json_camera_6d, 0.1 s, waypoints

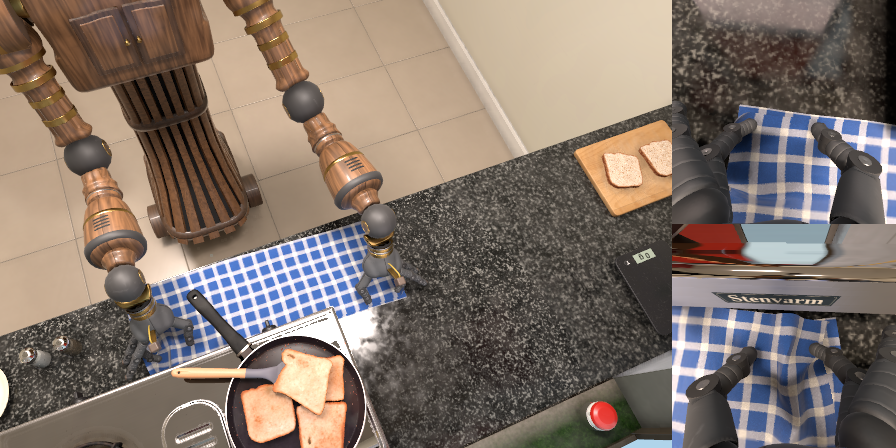R -380 290 1192, 20 73 66, -87 44 -22, 60, tips 0 -41 145, 23 103 129, 0 37 146, -23 103 129. L 117 171 1276, 10 76 64, -92 31 -23, 63, tips 0 41 145, 23 -102 129, 0 -39 146, -23 -102 129. Camera 1257, 7 -37 -93
{"right": {"position": [-0.380, 0.290, 1.192], "rotation": [0.445, 0.532, -0.721, -0.874, 0.435, -0.218], "gripper": 0.060, "thumb": [0.000, -0.041, 0.145], "index": [0.023, 0.103, 0.129], "middle": [0.000, 0.037, 0.146], "ring": [-0.023, 0.103, 0.129]}, "left": {"position": [0.117, 0.171, 1.276], "rotation": [0.371, 0.569, -0.734, -0.923, 0.311, -0.225], "gripper": 0.063, "thumb": [0.000, 0.041, 0.145], "index": [0.023, -0.102, 0.129], "middle": [0.000, -0.039, 0.146], "ring": [-0.023, -0.102, 0.129]}}

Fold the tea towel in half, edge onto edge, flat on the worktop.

{"right": {"position": [-0.392, 0.297, 1.190], "rotation": [0.450, 0.530, -0.719, -0.873, 0.432, -0.228], "gripper": 0.063, "thumb": [0.000, -0.042, 0.145], "index": [0.023, 0.102, 0.129], "middle": [0.000, 0.040, 0.147], "ring": [-0.023, 0.102, 0.130]}, "left": {"position": [0.126, 0.176, 1.275], "rotation": [0.363, 0.573, -0.734, -0.925, 0.314, -0.213], "gripper": 0.064, "thumb": [0.000, 0.041, 0.145], "index": [0.023, -0.102, 0.130], "middle": [0.000, -0.042, 0.147], "ring": [-0.023, -0.102, 0.130]}}
